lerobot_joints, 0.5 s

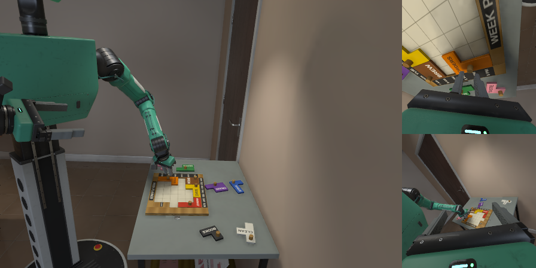R joints 16 19 -1 137 -88 82 -9, 411 -87 519, 11 98 -17, 94 -16 -30, 110. L joints -36 51 -10 119 15 -84 132, 233 477 54, -3 39 -92, -99 -13 -2, 25. Torso joints 809. Base. Camera 1020 -366 727, -54 77 -36, 80 60 7
{"right_j1.pos": 16.0, "right_j2.pos": 18.8, "right_j3.pos": -1.1, "right_j4.pos": 136.5, "right_j5.pos": -88.0, "right_j6.pos": 81.7, "right_j7.pos": -9.0, "right_grip.pos": 100, "left_j1.pos": -35.6, "left_j2.pos": 50.7, "left_j3.pos": -9.9, "left_j4.pos": 119.0, "left_j5.pos": 15.0, "left_j6.pos": -83.7, "left_j7.pos": 132.1, "left_grip.pos": 22, "t1.pos": 809.1, "forward.pos": 0.0, "left.pos": 0.0, "turn_left.pos": 0.0}

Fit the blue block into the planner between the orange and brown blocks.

{"right_j1.pos": 16.0, "right_j2.pos": 18.8, "right_j3.pos": -1.1, "right_j4.pos": 136.5, "right_j5.pos": -88.0, "right_j6.pos": 81.7, "right_j7.pos": -9.0, "right_grip.pos": 100, "left_j1.pos": -27.0, "left_j2.pos": 50.7, "left_j3.pos": -6.1, "left_j4.pos": 112.6, "left_j5.pos": 23.1, "left_j6.pos": -87.7, "left_j7.pos": 129.0, "left_grip.pos": 38, "t1.pos": 809.1, "forward.pos": 0.0, "left.pos": 0.0, "turn_left.pos": 0.0}
